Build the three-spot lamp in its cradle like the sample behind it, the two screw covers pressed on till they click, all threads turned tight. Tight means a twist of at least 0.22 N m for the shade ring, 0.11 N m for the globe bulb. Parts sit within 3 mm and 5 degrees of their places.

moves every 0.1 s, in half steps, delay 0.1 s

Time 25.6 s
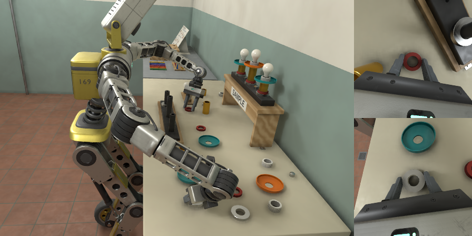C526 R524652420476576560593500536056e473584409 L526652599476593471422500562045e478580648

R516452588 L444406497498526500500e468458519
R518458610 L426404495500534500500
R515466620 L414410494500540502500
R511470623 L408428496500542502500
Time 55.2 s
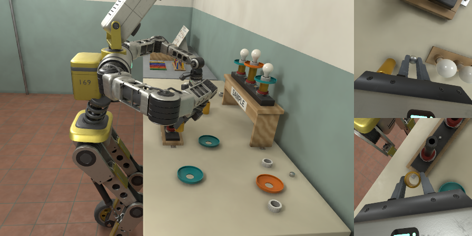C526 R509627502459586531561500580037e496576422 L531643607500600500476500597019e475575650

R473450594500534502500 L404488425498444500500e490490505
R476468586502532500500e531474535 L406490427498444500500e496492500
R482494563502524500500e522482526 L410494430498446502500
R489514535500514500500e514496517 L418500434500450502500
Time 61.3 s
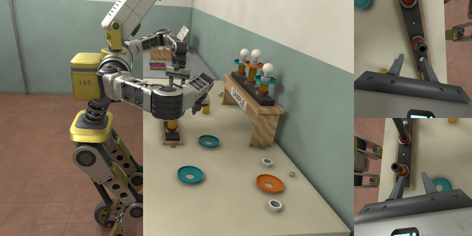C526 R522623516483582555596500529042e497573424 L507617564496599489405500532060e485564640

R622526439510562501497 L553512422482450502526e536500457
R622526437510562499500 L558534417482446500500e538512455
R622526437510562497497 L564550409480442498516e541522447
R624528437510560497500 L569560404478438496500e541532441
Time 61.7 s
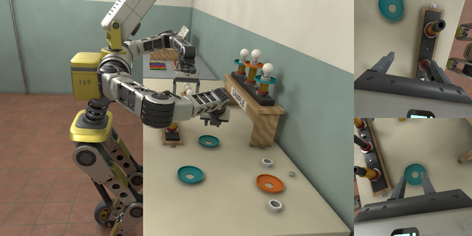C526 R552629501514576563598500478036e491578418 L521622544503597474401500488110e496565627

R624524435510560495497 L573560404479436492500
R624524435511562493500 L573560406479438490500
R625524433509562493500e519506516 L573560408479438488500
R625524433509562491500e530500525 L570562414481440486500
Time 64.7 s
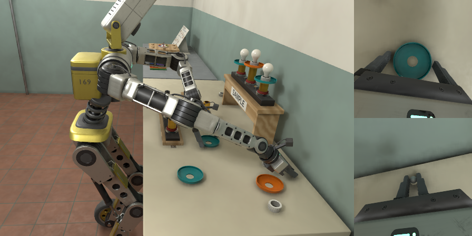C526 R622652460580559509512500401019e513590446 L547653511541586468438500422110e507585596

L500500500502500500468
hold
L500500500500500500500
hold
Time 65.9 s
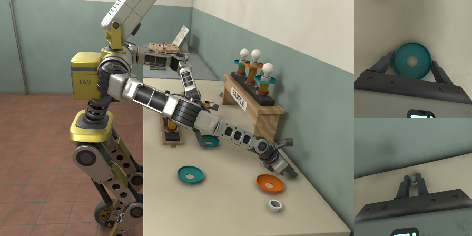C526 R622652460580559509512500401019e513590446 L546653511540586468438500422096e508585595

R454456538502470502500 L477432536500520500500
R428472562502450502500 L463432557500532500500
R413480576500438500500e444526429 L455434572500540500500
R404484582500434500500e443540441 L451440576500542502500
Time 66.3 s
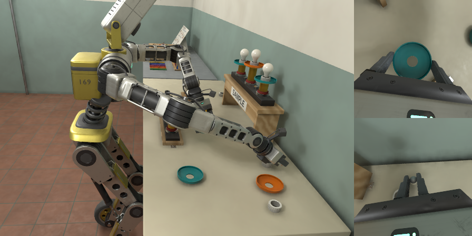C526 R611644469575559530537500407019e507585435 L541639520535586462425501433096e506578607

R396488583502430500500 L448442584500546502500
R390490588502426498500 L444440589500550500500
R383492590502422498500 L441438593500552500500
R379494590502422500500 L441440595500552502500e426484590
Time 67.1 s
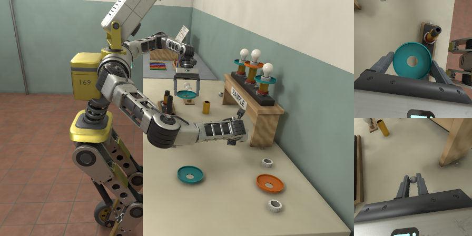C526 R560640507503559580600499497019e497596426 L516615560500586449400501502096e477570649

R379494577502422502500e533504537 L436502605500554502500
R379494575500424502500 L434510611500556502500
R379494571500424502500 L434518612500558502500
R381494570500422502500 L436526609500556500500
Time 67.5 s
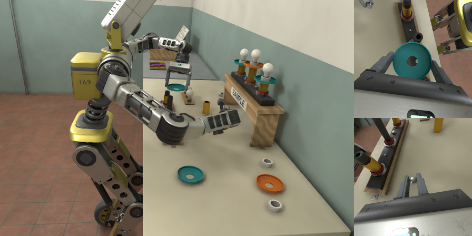C526 R537639521464559572589500545019e502597432 L504616580482586452407500536096e465573656

R386494566500424500500 L448532588500546500500
R386494566500424500500 L465534559502530502500
R390496562500426500500e541504598 L483528533502516502500
R396500559500430500500e535504606 L495514514
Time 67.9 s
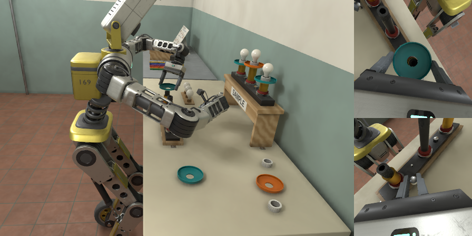C526 R512638535430559541550500586019e512600449 L494622596469586459421500561096e453577660

R417508547500444500500e524504595
R447520529500462500500e510510567
R475522514500482500500
R491514505
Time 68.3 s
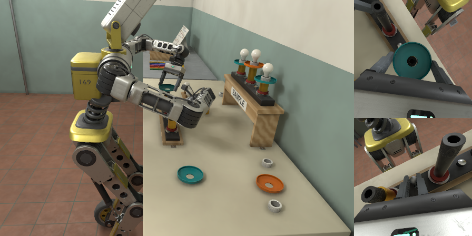C526 R497640544420559513516500599019e517601468 L494623597468586460422500562096e452577661

R500504502502500500500 L500500500
hold
R500500500500500500500
R506500497 L500502500
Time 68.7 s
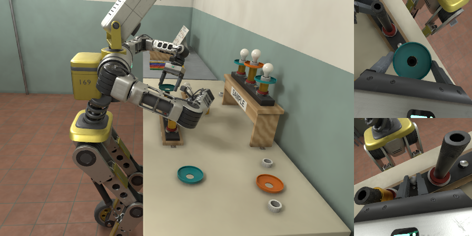C526 R496641544420559512515500599019e517602470 L494623597468586460422500562096e452577661

R519502490 L500504500
R521506490 L500506500
R512508495 L500508500
R502510498 L500510500
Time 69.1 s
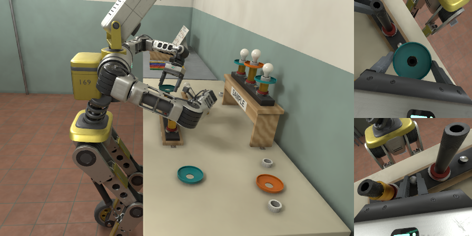C526 R499642543420559512515500599019e517602469 L494624597468586460421500562096e452578661

R500514500 L500512500
R500514500 L500510500
R500508500
hold
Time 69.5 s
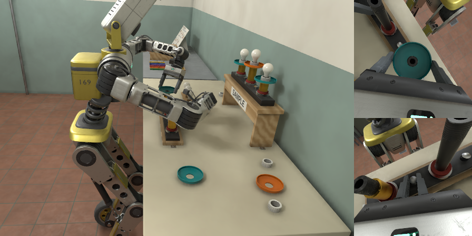C526 R500645543420559512515500599019e516603470 L494626597468586460422500562096e452578661

hold
R500500500500500500514 L500516500
L500532500e502498502
L500528500e500498500
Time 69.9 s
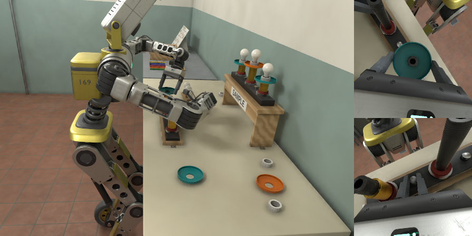C526 R499645542420559512515500599019e516603470 L494629597468586460421500562096e452578661

L500512500500500500514
hold
hold
hold
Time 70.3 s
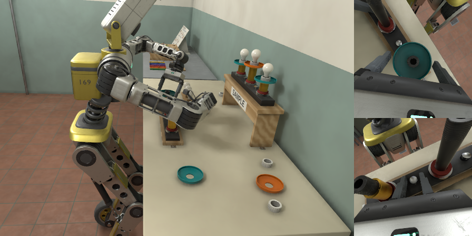C526 R499645542420559512515500599033e516603470 L494632597468586460421500562110e453578660

R500500500498500496500 L500500500
R500496500496500476500
R502490500492500451500
R502488498489500439500
R504490498490500437500
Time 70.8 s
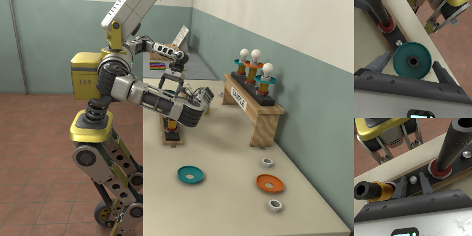C526 R500644543432573510515500599033e518598468 L494632597468586460421500562110e453578660

R508492499491500439500
R508496499491500439500
R506500499491500439500
R502502500491500443467
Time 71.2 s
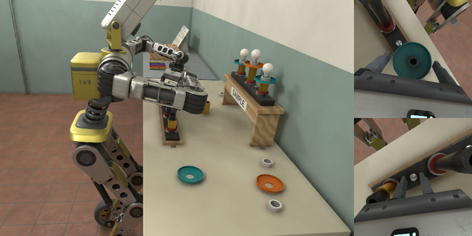C526 R501642542478597503515500599033e520583469 L494632597468586460421500562110e453578660

R502502500493500463500
hold
hold
hold
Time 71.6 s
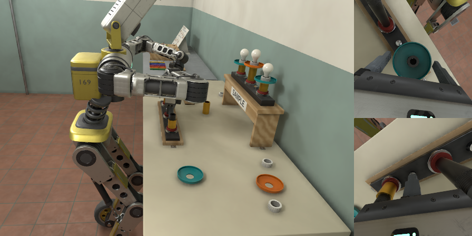C526 R501643542500600500515500599000e521579473 L494632597468586460421500562110e453578660

R500506500
R500514500
R500520500
R498520500
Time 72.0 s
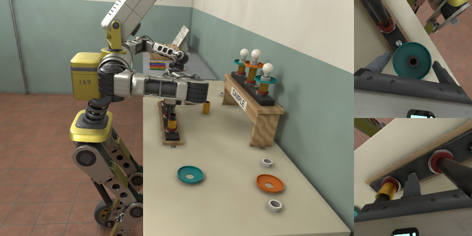C526 R501644542500600500515500599000e521580473 L494632597468586460421500562110e453578660

R498528500500500500500e500510502
R498534500e500510504
hold
hold
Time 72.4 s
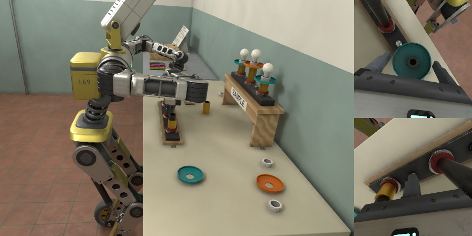C526 R501644542501600500515500599000e521580473 L494631597468586460421500562110e453578660

hold
hold
L504500502
L506500503
hold
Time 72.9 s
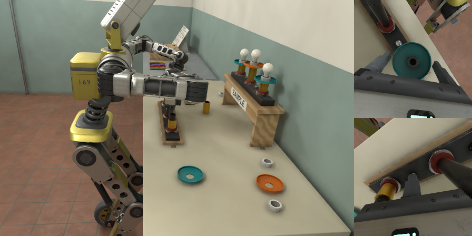C526 R501644542501600500515500599000e521579474 L494632597468586460421500562110e453578660

hold
hold
R500508500 L502472500
R502480496500502502510 L508446501500498500488
R513438485502516504509 L530444497500486500500
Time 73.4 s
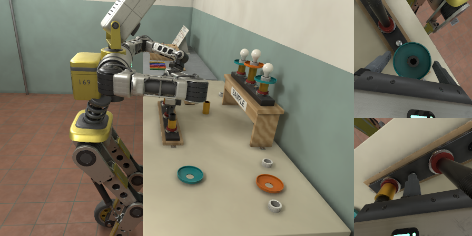C526 R501644542500600500515500599000e521579474 L494630597468586460421500562110e453578660

R525406470502530504510 L557460491500470500466
R538410457501542506500 L595490489500450500500
R547432448503552508515 L625514489500434500479
R556466439505564510500 L640528488500426500500e552502479
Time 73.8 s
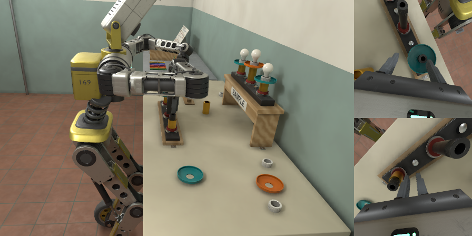C526 R506628536497600501534500594018e520572465 L506621596478586454410500544072e457576659

R563496429505572510518 L644532489500424500500e556502475
R573514422507580509500 L641534491502426498500e557504473
R580520417509586507517 L629538492502430498500e553506471
R584522413512590505500 L597538495500446498500
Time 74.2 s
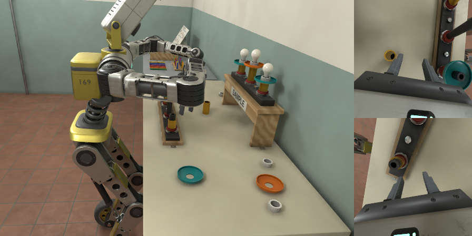C526 R520625522492599509577500564050e514572446 L536627594504586449400499491051e470577654

R584524413514590505517 L560536497500466498500
R586524413514590501500 L530524501500484498500
R588522412514590499518e451510445
R588522412512590495500e456504454
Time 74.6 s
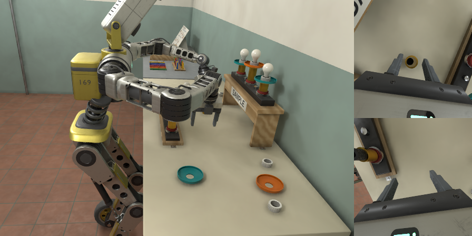C526 R538630503499598522600501501084e502577429 L551634593518586452407500464051e476579650

R588522410513590493507
R590522410511590491500
R591522408511590491500
R591522406509590489500
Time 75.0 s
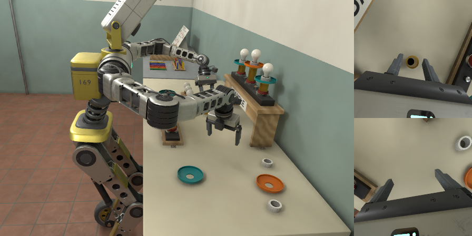C526 R558634484520595525579500438110e494579421 L551634593519586452407500464051e476579650

R589520404505590486500
R589520402503590484500
R587522401501590484500
R583524405499588486500e532508529
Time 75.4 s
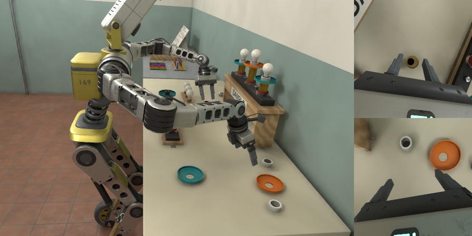C526 R580639460543590507515500401110e495582421 L551634593519586452407500464051e476579650

R574528414497580486500e545506540
R556528437495558490500e535514537
R533526463497534494500e526516528
R515518485498516496500
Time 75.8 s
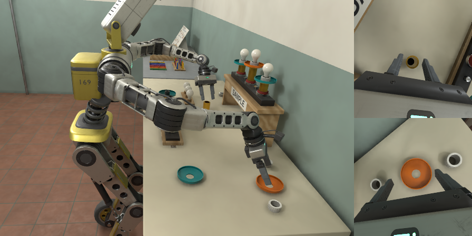C526 R592645444547587483467500406110e501584427 L551634593519586452407500464051e476579650

hold
hold
hold
hold
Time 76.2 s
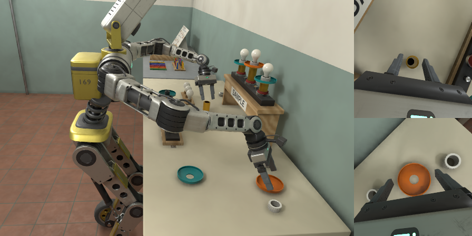C526 R594647442547586479460500408110e502585429 L551634593519586452407500464051e476579650

hold
hold
R502498502 L498500498
hold
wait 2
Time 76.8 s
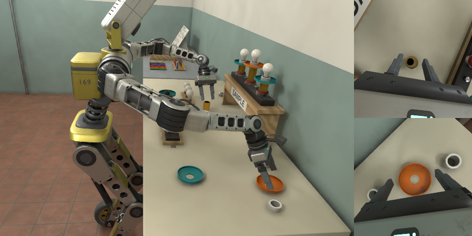C526 R595647442547586480460500408110e502585429 L551634593519586452407500464051e476579650

R498514500 L500520502
R496526500 L498540502
R498530500 L498548500
R500526500 L500538500
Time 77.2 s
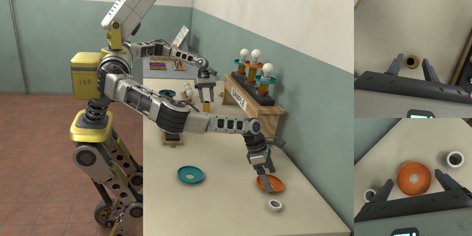C526 R594650442547586480460500408110e502586429 L551639593519586452407500464051e476580650

R500516500 L500524500
R500508500 L500512500
R500504500
hold
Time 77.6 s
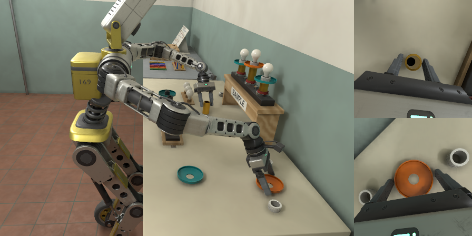C526 R594653442547586479460500408110e503587430 L551644593519586452407500464051e476583649

hold
R500500500500500502468 L500498500500500500468
hold
hold
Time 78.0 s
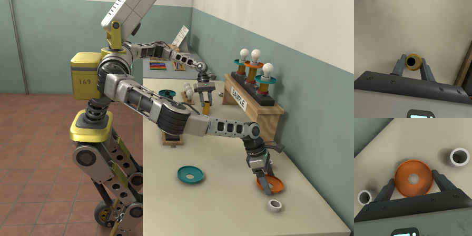C526 R594653442547586479460500408096e503587430 L551644593519586452407500464036e477583649

hold
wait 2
L494476497
L485448491500504500500
L460428474500512500500
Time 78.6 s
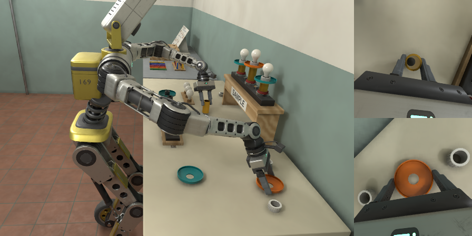C526 R594653442547586479460499408096e503587430 L550640592519586452407500464036e476582650

L434424456500520500500
L414426446500524500500
L407430441500526502500e479472512
L405434439500528502500e485470507
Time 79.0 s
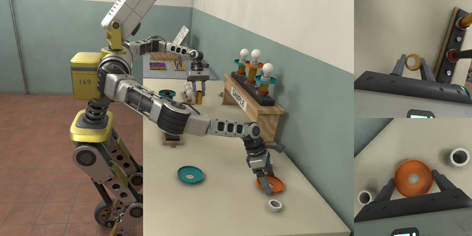C526 R594653442547586479460500408096e503587430 L535625583512586450402501478036e471576653

L405436437500528502500e492474503
L403438437498528502500e496478500
L405438437498528502500e502474496
L407448441500528502500
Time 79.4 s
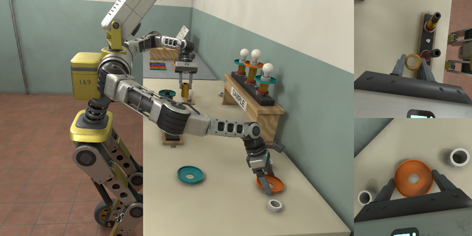C526 R594653442547586479460499408096e503588430 L513609568500586449400500500036e469569653

L416462446500526500500
L439490462500518500500
L466512479498510502500
L485514491498504502500
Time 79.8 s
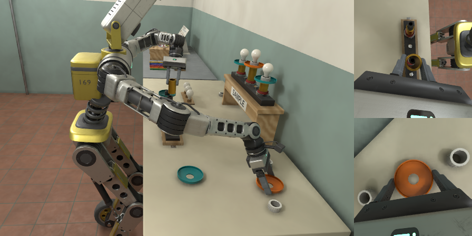C526 R594653442547586479460500408096e503588430 L500606560493586450401500513036e471567652

L496506496
hold
hold
L502502502
L502506502
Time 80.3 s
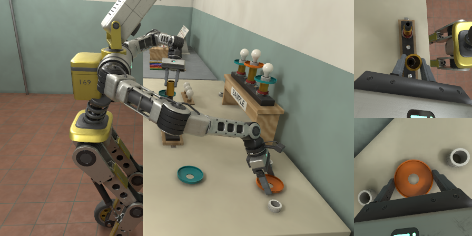C526 R594653442547586479460500408096e503588430 L499607559492586449401500515036e472568652

L500508500
L500508500
L500510500
L500512500
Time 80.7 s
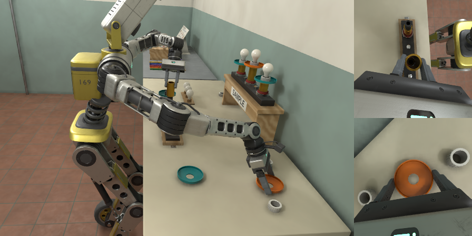C526 R594653442547586479460500408096e503588430 L499609559493586449401500514036e472568652

L498508500
hold
L500500500
hold
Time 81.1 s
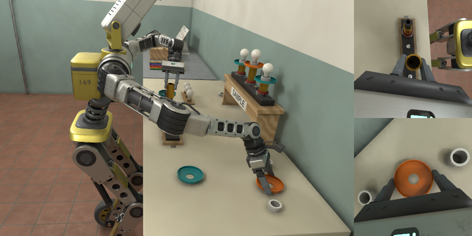C526 R594653442547586479460499408096e503588430 L499610559492586449401500514036e472569652

L500504500
L500526500
L500552500
L500570502e500524502
L500574502e500522502
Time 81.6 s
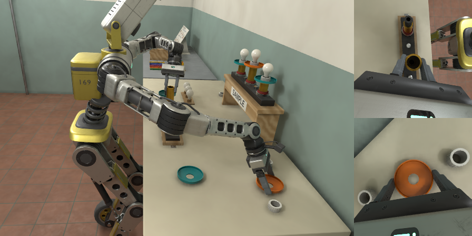C526 R594653442547586479460500408096e503588430 L499616559492586449401500515036e472571652

L500568500
L500556500
L500534500
L500514500500500500514
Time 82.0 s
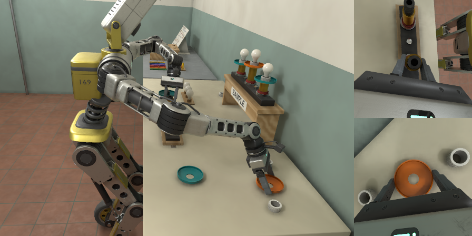C526 R594653442547586479460499408096e503587430 L499630559492586449401500515036e472577652

hold
L500500500
hold
hold
L500500500
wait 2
R493474507500496500500 L500474500
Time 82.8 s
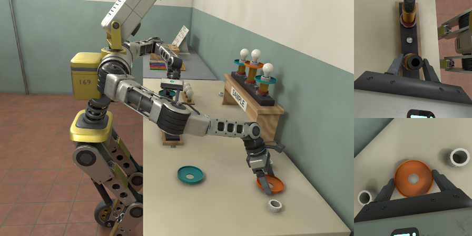C526 R594653442547586479460499408096e503587430 L499632559492586449401500515050e472577652

R486450521500490500500 L500444500
R465442551500474500500 L502424504
R442448581500456500500 L509420511500494500500
R427456600500444500500 L533434535498478500500
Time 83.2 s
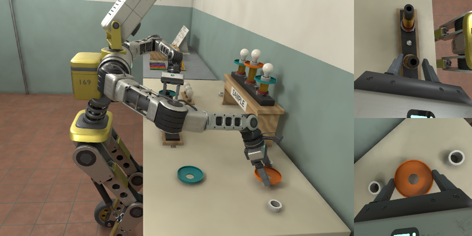C526 R591645448548586484469499405096e500584426 L499622559492586449401500515050e472574652

R420466609502440500500e467478469 L555452563496462500500
R420470613502438500500e474482478 L573470585496450500500
R418470613502438502500 L584480596496444500500
R416472613500438502500 L589486600494442499500
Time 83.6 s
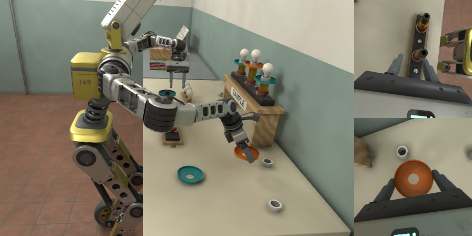C526 R574637470552586506512500401096e493580419 L510611572506585447401500489050e462571657

R415470615500438502500 L589488602494442497500
R416470613502438502500 L587490602496442498500e469498509
R414470613502438500500 L587488602496442498503
R414470613502438500500e528488521 L589486604496442496500
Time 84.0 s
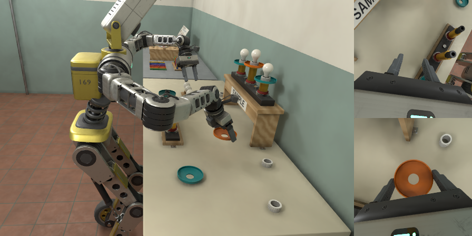C526 R556631494543586527554500416096e492579419 L528608593529582451414500449050e453572660

R414470611500438502500e537486531 L587488606498442496500
R412468611500438502500e543484540 L587488606498440496500e504492498
R412470609502438500500e548486548 L587488606499440494500e519496494
R412470607502438500500 L587488608499442494500
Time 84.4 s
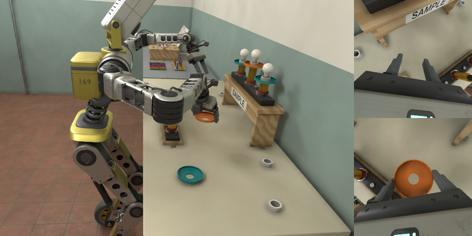C526 R537624518526586544586500449096e499576425 L547605616549580466444499417053e453571660

R412468607502438500500 L585488606499442494500
R410470606500440502500 L581488602501444494500
R412472605500440502500 L574492595501448494500
R415476601502440500500 L559506578500458496500
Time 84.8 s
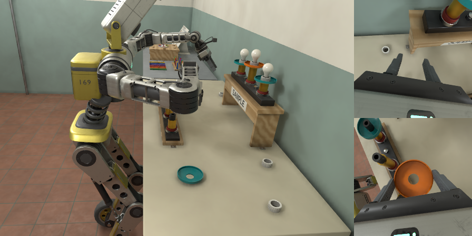C526 R518617541504586551600500493096e511574441 L565603640562578489484499401053e460570658

R419484593502444500500e537494602 L545526558502468496500
R438500569502460500500e523496580 L538558548502472496500
R462516543502476500500e511506551 L536590545502474496500
R484514519500488500500e506512523 L536608545500474498500e538530481
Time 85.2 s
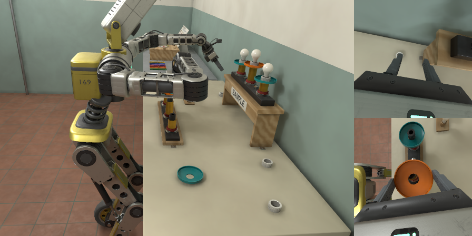C526 R501614560484586548595500532096e519572462 L575608654565576507511500401053e468571654

Re501504506 L536612545500474498500e544528476
L534612543502476496500
R502502498 L529608539502480498500
L522584528500486498500
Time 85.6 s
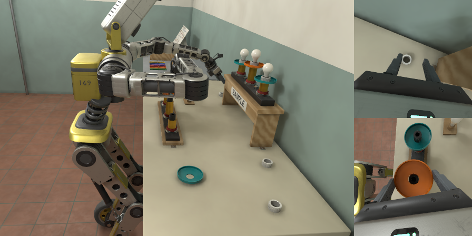C526 R499616562481586547593500537096e520573465 L583632664563575519529500404053e477579649

L513558515500490498500
L506530505
hold
hold
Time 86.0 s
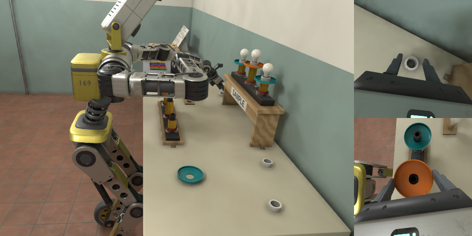C526 R499616562481586547593500537096e520573465 L586645669562574524537500407053e483586644

hold
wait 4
R498502498
R498506498
R498508500
